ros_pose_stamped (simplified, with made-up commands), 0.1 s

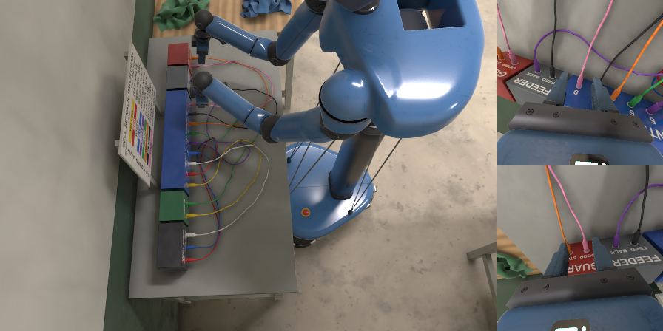R 533 -401 947, 21 -1 -98, 0 100 -1, 45. L 536 -182 945, 20 -27 -94, 1 96 -27, 45. Base. Camera 289 707 2343, 4 -38 -92, -100 4 -6
right_pose: {position: {x: 0.5331, y: -0.4011, z: 0.9473}, orientation: {x: 0.002, y: 0.995, z: -0.003, w: 0.103}}
right_gripper: {position: 0.0447}
left_pose: {position: {x: 0.5355, y: -0.1824, z: 0.9449}, orientation: {x: -0.008, y: 0.986, z: -0.136, w: 0.098}}
left_gripper: {position: 0.0447}
base: {forward: 0.0000, left: 0.0000, turn_left: 0.000}

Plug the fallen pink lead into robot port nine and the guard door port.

right_pose: {position: {x: 0.4883, y: -0.4161, z: 0.9720}, orientation: {x: 0.001, y: 0.995, z: -0.002, w: 0.102}}
left_pose: {position: {x: 0.4897, y: -0.1682, z: 0.9708}, orientation: {x: -0.005, y: 0.989, z: -0.106, w: 0.098}}
base: {forward: -0.0001, left: 0.0000, turn_left: 0.000}
